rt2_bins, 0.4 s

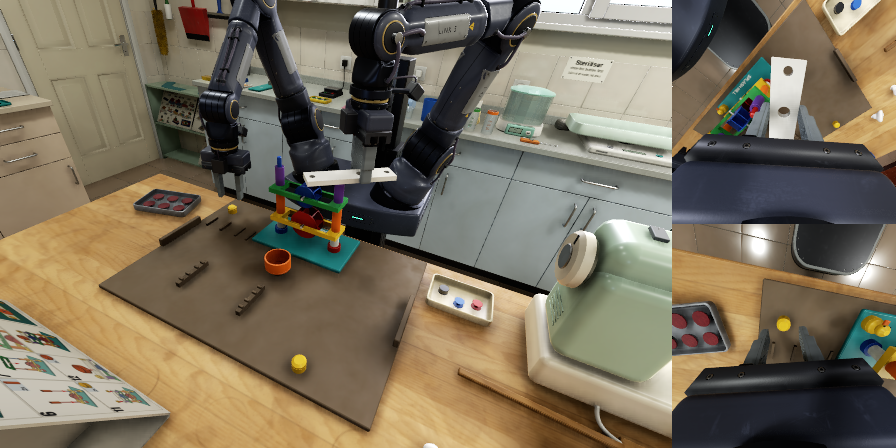R 370 -244 70, 0 0 -100, -26 96 0, 42. L 410 127 245, 0 1 -100, 75 66 1, 40. Base. Camera 935 299 491, -77 -31 -56, -42 90 7

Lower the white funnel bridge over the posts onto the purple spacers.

0 128 128 128 128 128 128 158 121 96 138 127 129 72 186 128 128 128
